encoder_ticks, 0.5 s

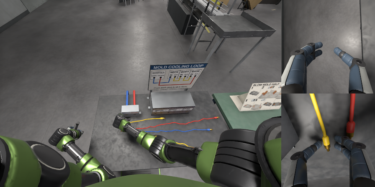R joints -52 16 59 -33 -51 -112, 424 159 22, -5 9 -99, -100 -1 5, 31, tips 0 -24 146, 12 23 147, -12 23 147. L joints 52 -14 110 19 -93 17, 358 501 140, 47 47 -75, -11 -81 -57, 30, tips 0 24 145, 12 -23 147, -12 -23 147. Torso joints 822. Base. Camera 104 -2 977, 57 -3 -82, -6 -100 0
1462,2225,2725,1674,1463,778,31,0,-24,146,12,23,147,-12,23,147,2643,1893,3294,2269,994,2240,30,0,24,145,12,-23,147,-12,-23,147,822,0,0,2048

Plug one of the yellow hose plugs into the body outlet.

1470,2219,2723,1678,1505,727,30,0,-24,145,12,24,147,-12,24,147,2643,1893,3294,2269,994,2240,30,0,24,145,12,-23,147,-12,-23,147,822,0,0,2048
